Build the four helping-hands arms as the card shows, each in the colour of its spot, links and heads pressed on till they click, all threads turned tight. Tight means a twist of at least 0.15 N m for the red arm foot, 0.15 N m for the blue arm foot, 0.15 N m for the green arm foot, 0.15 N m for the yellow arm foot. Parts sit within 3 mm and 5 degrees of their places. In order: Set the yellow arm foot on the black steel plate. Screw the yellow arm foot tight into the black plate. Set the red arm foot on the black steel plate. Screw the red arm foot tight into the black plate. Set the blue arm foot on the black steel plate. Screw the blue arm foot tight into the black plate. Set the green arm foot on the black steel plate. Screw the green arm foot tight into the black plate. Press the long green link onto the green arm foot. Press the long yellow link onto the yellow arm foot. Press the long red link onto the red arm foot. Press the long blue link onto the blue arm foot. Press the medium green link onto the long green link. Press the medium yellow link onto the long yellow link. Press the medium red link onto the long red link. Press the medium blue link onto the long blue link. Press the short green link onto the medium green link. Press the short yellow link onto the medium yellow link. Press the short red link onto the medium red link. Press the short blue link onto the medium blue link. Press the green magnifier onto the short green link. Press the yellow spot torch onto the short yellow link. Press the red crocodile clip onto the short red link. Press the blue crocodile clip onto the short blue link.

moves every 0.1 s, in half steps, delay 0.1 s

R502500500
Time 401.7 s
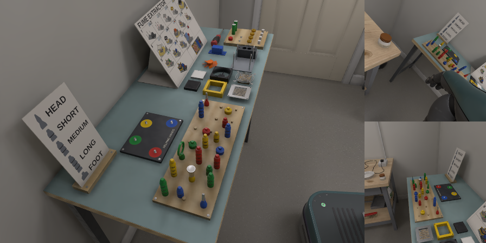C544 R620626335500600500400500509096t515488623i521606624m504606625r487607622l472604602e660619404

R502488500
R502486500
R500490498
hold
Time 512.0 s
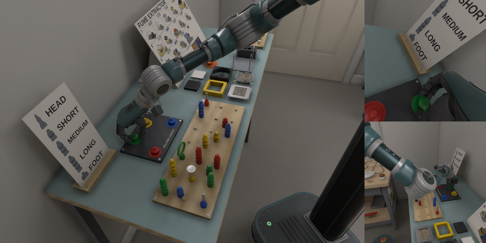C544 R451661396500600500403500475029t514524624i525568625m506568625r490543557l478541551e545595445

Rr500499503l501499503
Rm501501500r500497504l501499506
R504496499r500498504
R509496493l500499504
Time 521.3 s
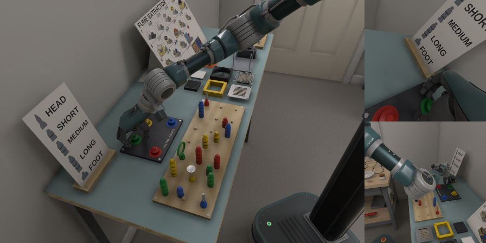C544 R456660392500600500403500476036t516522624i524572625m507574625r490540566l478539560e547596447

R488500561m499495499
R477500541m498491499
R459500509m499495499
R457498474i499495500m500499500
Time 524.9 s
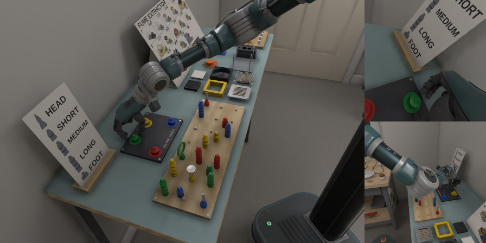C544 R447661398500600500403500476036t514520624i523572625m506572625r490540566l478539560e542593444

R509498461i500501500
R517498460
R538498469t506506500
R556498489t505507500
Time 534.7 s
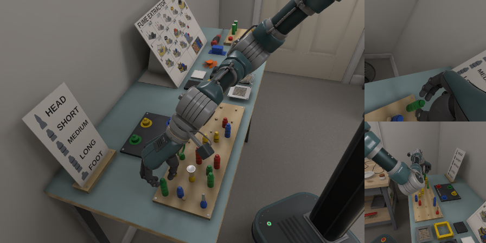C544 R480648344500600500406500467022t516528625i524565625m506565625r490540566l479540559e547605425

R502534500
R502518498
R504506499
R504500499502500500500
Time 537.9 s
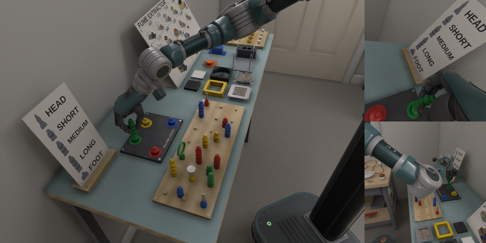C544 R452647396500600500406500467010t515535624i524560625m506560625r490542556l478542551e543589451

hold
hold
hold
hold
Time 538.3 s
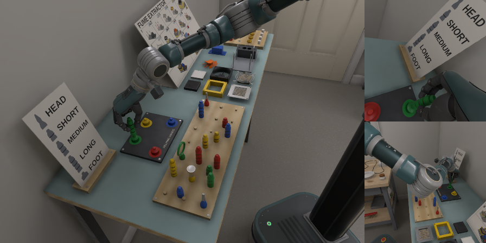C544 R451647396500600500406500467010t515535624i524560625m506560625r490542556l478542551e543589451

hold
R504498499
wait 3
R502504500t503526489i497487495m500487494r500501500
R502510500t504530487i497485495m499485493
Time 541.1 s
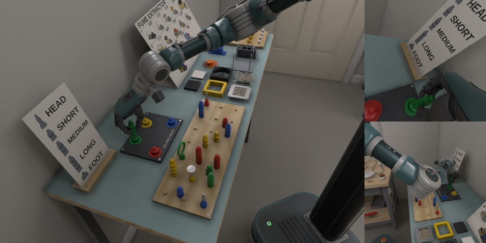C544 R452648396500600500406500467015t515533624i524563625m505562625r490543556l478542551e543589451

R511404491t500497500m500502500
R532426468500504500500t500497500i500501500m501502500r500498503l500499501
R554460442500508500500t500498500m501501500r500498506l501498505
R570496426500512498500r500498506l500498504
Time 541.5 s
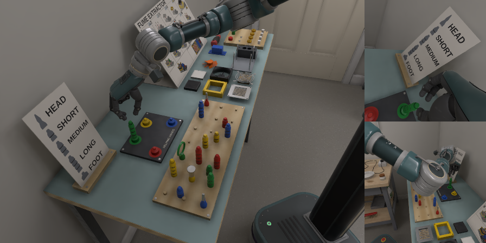C544 R455631393499600500405500469021t515529624i524565625m505565625r490541557l478541551e543586454

R573514421500512500500t500499501i500501501r500500503l501498504
R575524421500512500500r500500502l500499504
R575526421500512500500r500500502
R575526421500512500500r500500502l500501503
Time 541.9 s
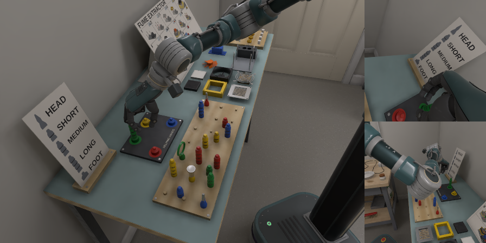C544 R470634377500600500403500477022t515528624i524566626m506565625r490540563l478539557e546594448

R572524423500512500500r500500502l501500502
R565522430500510500500r500500502e512534455
R554518442500508500500r500500502
R533510466
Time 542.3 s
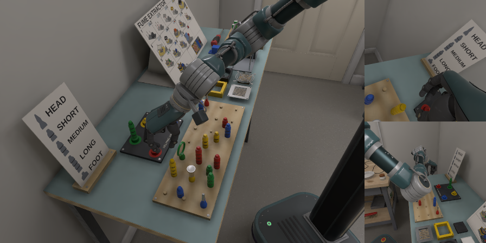C544 R483639362500600500401500485022t515528625i524566626m506565625r490540565l479539560e549602439

hold
hold
hold
R502498498
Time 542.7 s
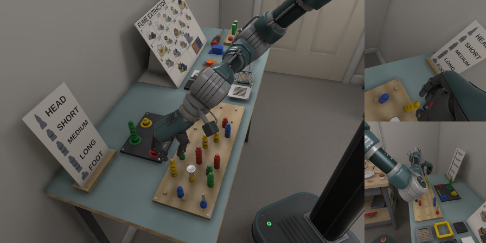C544 R486640360500600500401500486022t515528625i524566626m506565625r490540566l479539560e549602437

R502502498
R502520498
R502540498
R502554498
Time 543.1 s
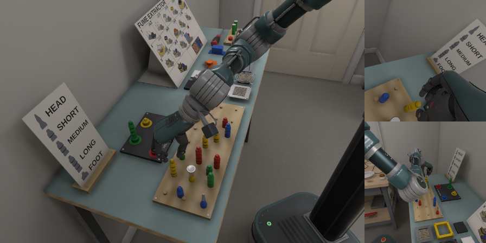C544 R486643359500600500401500486022t515528625i524566626m506565625r490540566l479539560e550603437

R502556500
R502548500
R502534498
R502518498
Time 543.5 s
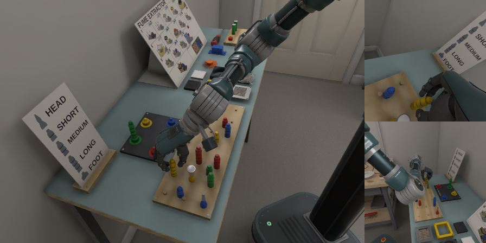C544 R486653359500600500401500486022t515528625i524566626m506565625r490540566l479539560e553605436

hold
hold
Rt500504500i500496500m500498500
Rt500506500i500493500m500495500
hold
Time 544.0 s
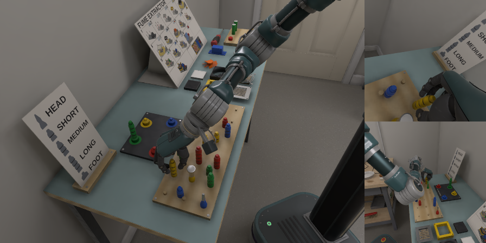C544 R486654359500600500401500486019t515530625i524564626m506564625r490540566l479539560e553606436

Rt500505500i500493499m501495500
Rt501500500i500498499m501495500
Rt501508498i499495499m500498499r500500499l500500499
Rt502515495i498493498m499496497r500500497l500500498
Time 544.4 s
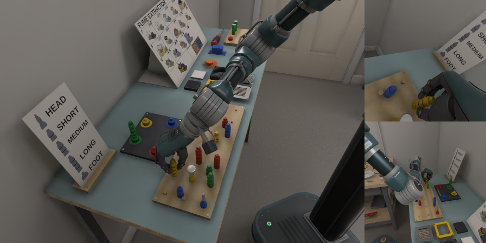C544 R486654359500600500401500486013t515531625i524559626m507559626r490540566l479539560e553606436

Rt502519493i498491497m499495496l501500497
Rt501514495i499492497m500495497r500500497
Rr500500497l501501497
Ri498491497m500494498r500500497
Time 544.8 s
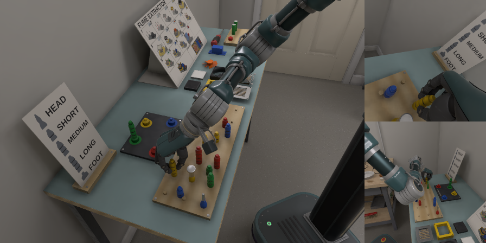C544 R486654359500600500401500486011t515534624i524559626m506560625r490540563l479539557e553606436

Rt502514496r500500497l500500498
Rr500500497l500500498
R502494500l500500498
R499472508t502515495r500501498l500501498
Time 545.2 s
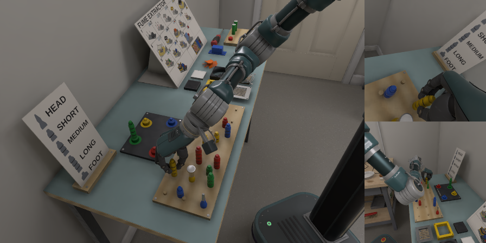C544 R486654359500600500401500486011t515534624i524559626m506560625r490540559l479539554e553606436

R493452521i498491497m500493497r500501498l500501498
R480454548t502516495e485470542
R466470574i498490497r499501499l500501499
R458484591m499493497
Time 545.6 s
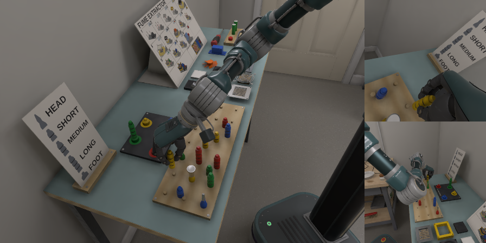C544 R483647366500600500401500486011t515534624i524559626m507560625r490541557l479541552e551600444

R458492595t502517494i498490496r500501499l500501499
R458494595r500502499
R458494593i498490496
R458496593t503518494m500492497
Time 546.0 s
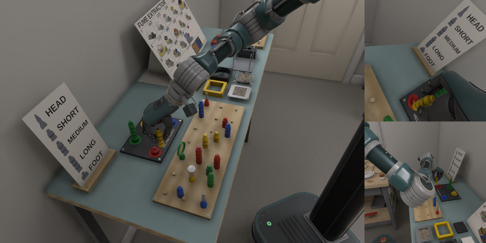C544 R473645386500600500401500486010t515534624i524559626m506560625r490543556l478542551e552593455

R458496593
R458492595e497454540
R460496592e495458536
R464506578
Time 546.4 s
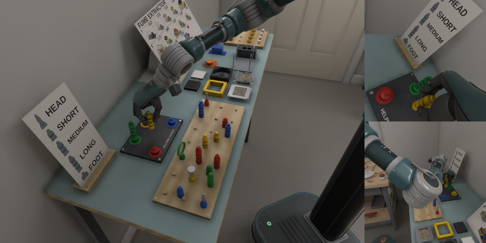C544 R464645405500600500401500486010t515534624i524559626m506559625r490543556l478542551e552584464

R472516561
R486512534
hold
hold
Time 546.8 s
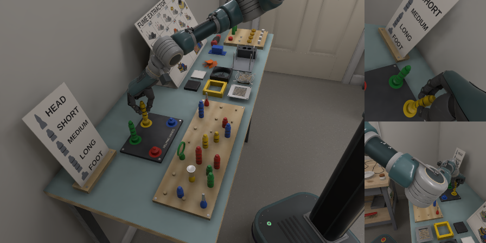C544 R459647416500600500401500486010t515534624i524559626m506559625r490543556l478542551e552582465

hold
hold
R502506498t502521492i497488495m500491495
R500512498t504529487i497484493m499487493
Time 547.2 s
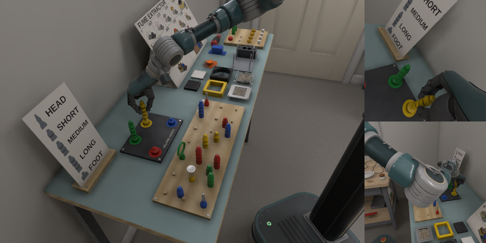C544 R459648416500600500401500486010t515534624i524559626m506559625r490543556l478542551e552583465

R502516498t504530486i497483493m499486493
R502516498
R504520499
R504524499
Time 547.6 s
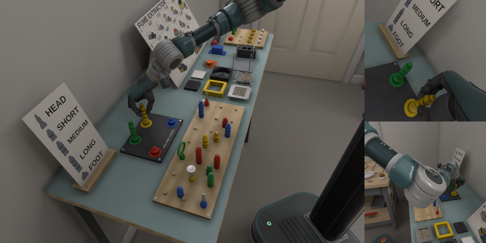C544 R459651416500600500401500486008t515536624i525558625m505559625r490543556l478542551e552584464

R504528499
R504538499
R506538499
R504532499
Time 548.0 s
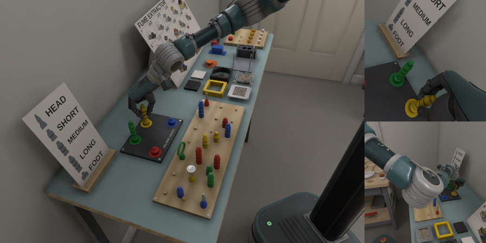C544 R459652416498600500401498486008t515535623i525557625m505559624r490543556l478542551e552585463

R504512499
R504492499
R504488499
hold
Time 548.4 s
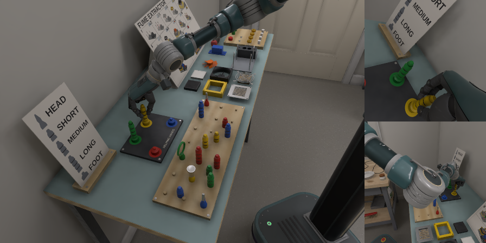C544 R459652416500600500401500486008t515534623i525557625m505559624r490543556l478542551e552585464

hold
hold
R502496496500500500500t502516495i497492497m500493497
R502500496t500499500i500499500m500499500
Rt500499500i500501500m500501500
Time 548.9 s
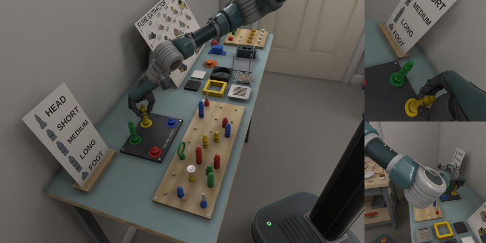C544 R459651416500600500401500486009t515534624i525557625m505559625r490543556l478542551e552585464

R504496499t500499500i500501500m500502500
R504468499t500499499i500502499m500502499
R504436499t500498500i500502500m500503500
R504406497t501496500i500506500m500504500r500498504l500499503
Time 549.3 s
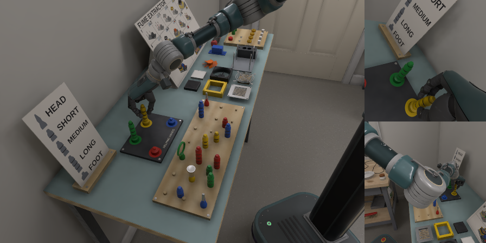C544 R459648415500600500401500486014t514532624i525560625m505562625r490543556l478542551e551582465

R513400490500498500500i499505500m501504500
R535424466500494500500m501502500r500498507l501498506
R560462441500488498500i499501500l500499504
R576496423500486498500r500500504l500500503
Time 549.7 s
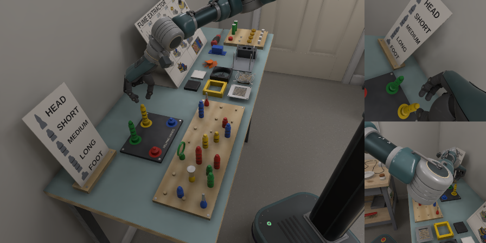C544 R463631411500600500401500484022t515528624i525565625m506566625r490541562l478540556e552577470

R581512420500486500500r500500502l500500502e512512500
R583522420500486500500r500500502
R581520422500484500500
R581520422500484498500r500500501l501500501
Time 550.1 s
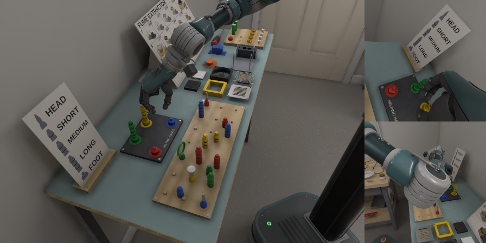C544 R479633396500600500403500474022t515528624i524565625m506566625r490541565l478540558e554581468

R579520421500484500500
R579520419500486500500
R579520421500486500500l500499501
R572518428500486500500
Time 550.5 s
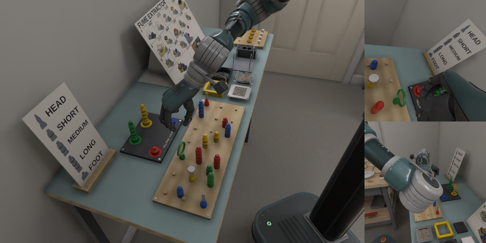C544 R495637380500600500407500464022t515528624i524565625m506566625r490541566l479540559e556589463

R560514443500488500500
R537508466
R516504486
hold
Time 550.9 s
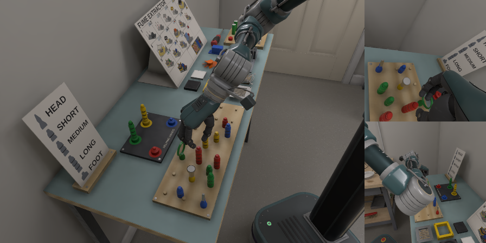C544 R505639370499600500409500458022t515528624i524565625m506566625r490541566l479539560e558594459

R502500500
hold
hold
R502520500
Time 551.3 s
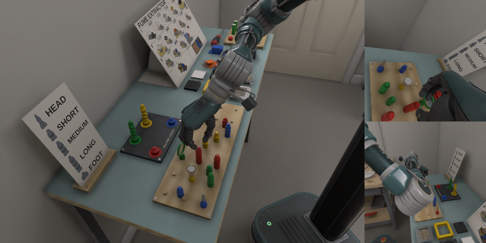C544 R505640370500600500409500458022t515528624i524565625m506566625r490541566l479539560e558594459

R502542500
R502556500e510506499
R502552500e508506499
R502544500500500500500e508508497
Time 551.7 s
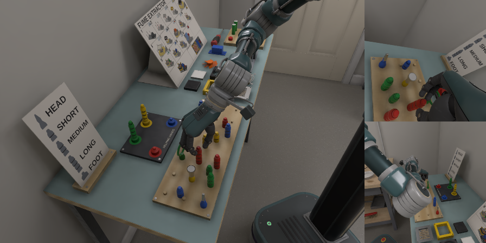C544 R504649371500600500409500458022t515528624i524565625m506566625r490541566l479539560e560596458

R502534498
R502518498
hold
hold
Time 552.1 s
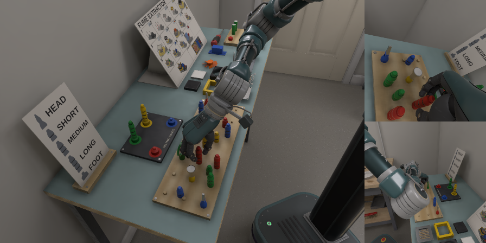C544 R504654370500600500409500458022t515528624i524565625m506566625r490541566l479539560e561597457

Rt500501500i499498500m500498500
Rt500503500i499496500m500496500
R502500498i500496500
Rt500503500i500496500m500496500
Rt500503500i500495500m500496500
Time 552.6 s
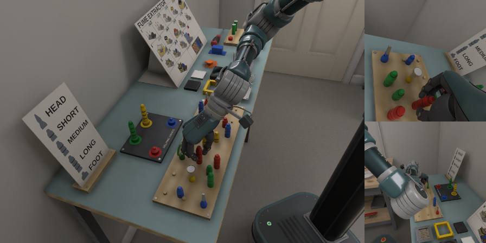C544 R504654370500600500409500458015t515531624i524561625m506562625r490541566l479539560e561597457

Ri500497500m500496500
Rt500498500i500501499m500496500
Rt500505499i499497499m500498499l500500499
Rt501512497i499493498m500496498r500500497l501500498
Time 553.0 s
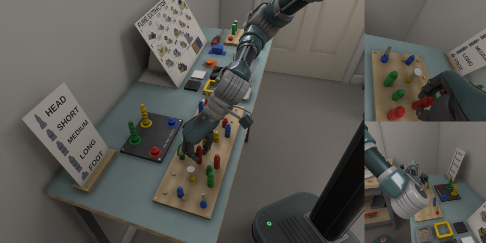C544 R504654370500600500409500458014t515530624i524560625m506559625r490541566l478539560e561597457

Rt501511497i499494499m500498498l501501497
Rt501511497i499494498m500496498r500500497
Rr500500497l501500497
Rt501511497i499492498m500494498l500500498
Rr500500497l500500498
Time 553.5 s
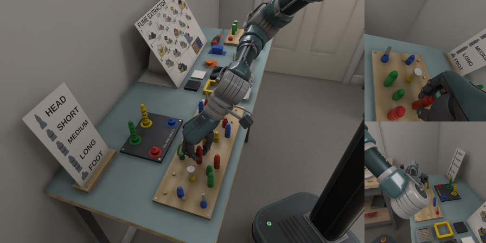C544 R504654370500600500409500458011t515533624i524559625m506559625r490540561l479539555e561597457

Rt501512497r500500497l500500498
R502494500
R502466500r500501497l500501498
R502432498
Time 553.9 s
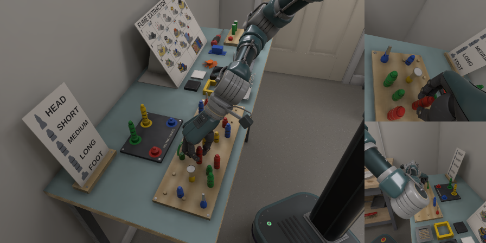C544 R504653371500600500409500458011t515532624i524558626m507559625r490540558l479539553e560597458

R500404498
R494396501r499501499l500501499
R464420512t502513496i498493497
R430458523t502515495i498492497m499494497r500501499l500501499
